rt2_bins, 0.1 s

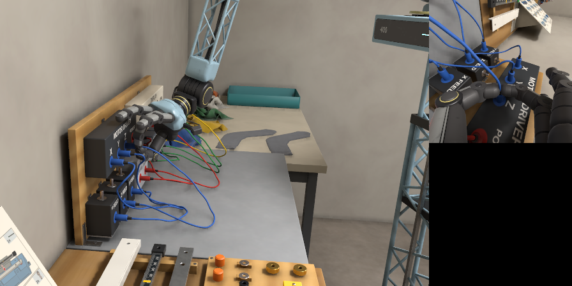R 870 73 174, 61 69 -39, 12 41 90, 0, tips 0 -13 156, 30 95 176, 0 9 158, -30 94 176. Base. Camera 880 1143 529, -18 -94 -30, -98 18 4

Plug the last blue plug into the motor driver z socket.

0 126 129 128 128 128 128 255 128 120 133 128 136 124 128 140 136 128 135 124 128 128 128
